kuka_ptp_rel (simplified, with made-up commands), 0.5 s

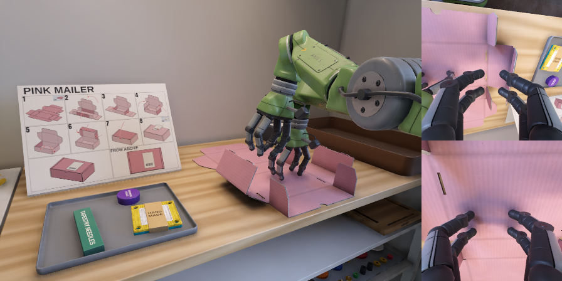R joints -18 13 52 28 34 -109 -38, 587 -33 19, 8 1 -100, -1 100 1, 59, tips 18 -38 147, 18 37 147, -18 38 147, -18 -38 147. L joints -17 -8 85 31 36 -134 -26, 534 116 130, 10 21 -97, -3 98 20, 26, tips 18 21 147, 18 -21 147, -18 -21 147, -18 21 147. Torso joints 676. Base. Camera 15 547 353, 84 -45 -29, -46 -89 3

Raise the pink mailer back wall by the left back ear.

R: GRIP(65.3)
L: PTP_REL {A1 2.32, A2 1.14, A3 -3.16, A4 5.86, A5 -3.71, A6 8.21, A7 -6.61}
L: GRIP(26.2)
